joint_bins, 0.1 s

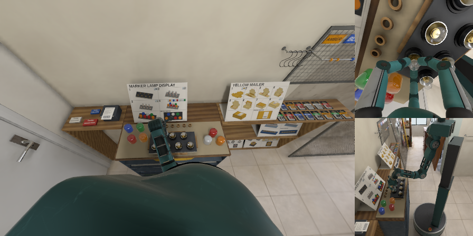R joints -47 10 106 -10 -77 -166, 377 290 75, 0 0 -100, -85 -53 0, 18, tips 0 -17 151, 16 9 151, -15 9 151. Torso joints 798. Base. Head 25 55. Camera 95 30 801, 51 25 -82, 43 -90 0

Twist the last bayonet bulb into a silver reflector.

122 131 123 106 117 163 6 128 128 128 128 128 128 128 128 128 128 128 128 128 128 128
